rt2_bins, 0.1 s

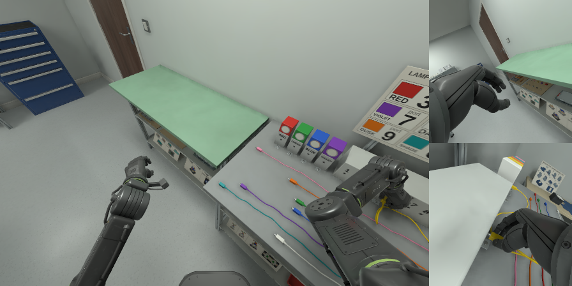R 393 -649 904, 18 -18 -97, -70 -71 0, 8, tips 11 29 104, 20 49 105, 5 50 105, -9 36 47, -18 35 43. L 461 233 1015, 52 -2 -85, -76 -48 -45, 21, tips 12 -23 104, 19 -57 106, 6 -56 105, -9 -34 56, -18 -32 50. Base. Head 0 48. Camera 132 -1 1513, 67 0 -74, 0 -100 0

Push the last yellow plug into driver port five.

0 129 127 128 128 128 128 255 128 128 128 128 128 128 128 128 128 128 128 128 128 128 128 128 128 128 128 128 128 187 128 128 128 128 128 128 128 128 128 128 128 128 128 128 128 128 128 128 128 128
